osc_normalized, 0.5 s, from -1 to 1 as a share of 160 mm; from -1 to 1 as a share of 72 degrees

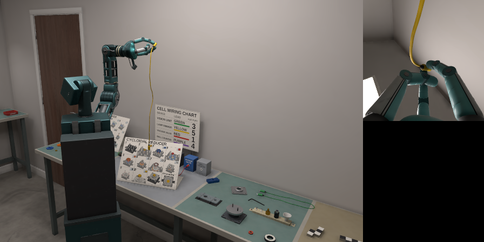R 247 -366 1760, -18 -96 22, 96 -12 25, 16, tips 0 22 125, 14 8 156, -10 6 154. Base. Camera -1300 32 1805, 90 -34 -28, -34 -94 3

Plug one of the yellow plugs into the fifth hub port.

[0.021, 0.024, 0.022, 0.001, 0.010, -0.005, 0.98, 0.000, 0.000, 0.000, 0.000, 0.000, 0.000, 0.000, 0.000, 0.000, 0.000, 0.000, 0.000]
